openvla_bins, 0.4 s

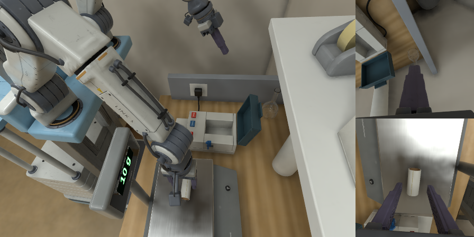R 18 192 564, 12 60 79, -98 -6 19, 50. L 175 -252 709, 58 58 57, 46 -81 36, 0. Camera 729, -12 -60 -79

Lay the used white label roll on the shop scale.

107 107 106 128 128 128 158 128 128 128 128 128 128 0
